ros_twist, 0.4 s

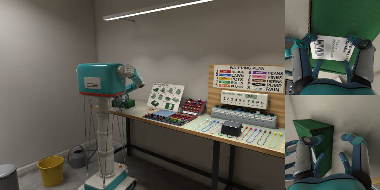R 353 2 892, 69 2 -72, -54 67 -50, 59, tips 0 -36 123, 37 0 124, 0 36 123, -37 0 123. L 452 61 935, 0 -1 -100, 48 87 -1, 96, tips 0 55 123, 55 0 123, 0 -54 123, -54 0 123. Base. Camera -1503 -1261 1454, 86 47 -20, 48 -88 -2

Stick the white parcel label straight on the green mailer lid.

right_twist: {linear: {x: 0.000, y: 0.000, z: 0.000}, angular: {x: 0.00, y: 0.00, z: 0.00}}
right_gripper: {position: 0.060}
right_thumb: {thumb_x: 0.000, thumb_y: 0.000, thumb_z: 0.000}
right_index: {index_x: 0.000, index_y: 0.000, index_z: 0.000}
right_middle: {middle_x: 0.000, middle_y: 0.000, middle_z: 0.000}
right_ring: {ring_x: 0.000, ring_y: 0.000, ring_z: 0.000}
left_twist: {linear: {x: 0.000, y: -0.001, z: -0.003}, angular: {x: 0.00, y: 0.00, z: -0.34}}
left_gripper: {position: 0.096}
left_thumb: {thumb_x: 0.000, thumb_y: 0.000, thumb_z: 0.000}
left_index: {index_x: 0.000, index_y: 0.000, index_z: 0.000}
left_middle: {middle_x: 0.000, middle_y: 0.000, middle_z: 0.000}
left_ring: {ring_x: 0.000, ring_y: 0.000, ring_z: 0.000}
cmd_vel: {linear: {x: 0.000, y: 0.000}, angular: {z: 0.000}}
